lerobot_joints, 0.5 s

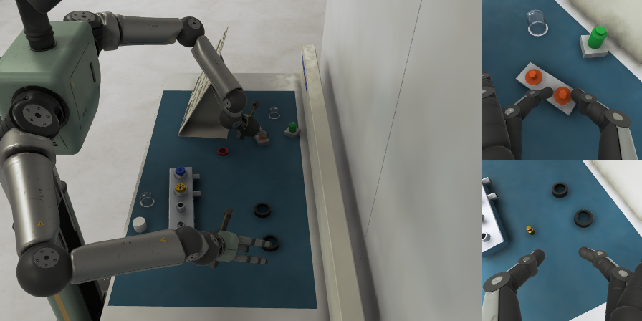R joints 52 70 -70 104 -43 14 139, 523 -237 1041, 24 67 -71, 94 -34 1, 46, tips 0 -32 144, 23 102 129, 0 31 146, -23 102 129. L joints 77 34 -114 85 -72 -53 -72, 607 371 949, 45 56 -69, 77 -64 -2, 23, tips 0 22 145, 23 -96 135, 0 -19 147, -23 -96 135. Torso joints 907. Base. Camera 583 -1103 2095, -3 75 -66, 100 2 -1
{"right_j1.pos": 52.0, "right_j2.pos": 70.4, "right_j3.pos": -70.4, "right_j4.pos": 104.1, "right_j5.pos": -42.5, "right_j6.pos": 14.5, "right_j7.pos": 138.8, "right_grip.pos": 36, "right_thumb_x.pos": 0.0, "right_thumb_y.pos": -32.4, "right_thumb_z.pos": 144.4, "right_index_x.pos": 23.0, "right_index_y.pos": 102.4, "right_index_z.pos": 129.0, "right_middle_x.pos": 0.0, "right_middle_y.pos": 31.0, "right_middle_z.pos": 146.2, "right_ring_x.pos": -23.0, "right_ring_y.pos": 102.4, "right_ring_z.pos": 129.2, "left_j1.pos": 76.9, "left_j2.pos": 34.5, "left_j3.pos": -114.2, "left_j4.pos": 85.1, "left_j5.pos": -72.1, "left_j6.pos": -52.8, "left_j7.pos": -71.5, "left_grip.pos": 19, "left_thumb_x.pos": 0.0, "left_thumb_y.pos": 21.7, "left_thumb_z.pos": 145.1, "left_index_x.pos": 23.0, "left_index_y.pos": -95.7, "left_index_z.pos": 135.1, "left_middle_x.pos": 0.0, "left_middle_y.pos": -19.5, "left_middle_z.pos": 146.6, "left_ring_x.pos": -23.0, "left_ring_y.pos": -95.7, "left_ring_z.pos": 135.1, "t1.pos": 906.5, "forward.pos": 0.0, "left.pos": 0.0, "turn_left.pos": 0.0}

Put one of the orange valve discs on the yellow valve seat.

{"right_j1.pos": 52.0, "right_j2.pos": 70.4, "right_j3.pos": -70.4, "right_j4.pos": 104.1, "right_j5.pos": -42.5, "right_j6.pos": 14.5, "right_j7.pos": 138.8, "right_grip.pos": 37, "right_thumb_x.pos": 0.0, "right_thumb_y.pos": -32.7, "right_thumb_z.pos": 144.4, "right_index_x.pos": 23.0, "right_index_y.pos": 102.4, "right_index_z.pos": 129.0, "right_middle_x.pos": 0.0, "right_middle_y.pos": 31.6, "right_middle_z.pos": 146.2, "right_ring_x.pos": -23.0, "right_ring_y.pos": 102.4, "right_ring_z.pos": 129.1, "left_j1.pos": 76.0, "left_j2.pos": 33.9, "left_j3.pos": -114.9, "left_j4.pos": 83.8, "left_j5.pos": -69.7, "left_j6.pos": -53.1, "left_j7.pos": -72.9, "left_grip.pos": 19, "left_thumb_x.pos": 0.0, "left_thumb_y.pos": 21.6, "left_thumb_z.pos": 145.3, "left_index_x.pos": 23.0, "left_index_y.pos": -99.5, "left_index_z.pos": 131.6, "left_middle_x.pos": 0.0, "left_middle_y.pos": -19.8, "left_middle_z.pos": 146.7, "left_ring_x.pos": -23.0, "left_ring_y.pos": -99.5, "left_ring_z.pos": 131.6, "t1.pos": 906.5, "forward.pos": 0.0, "left.pos": 0.0, "turn_left.pos": 0.0}
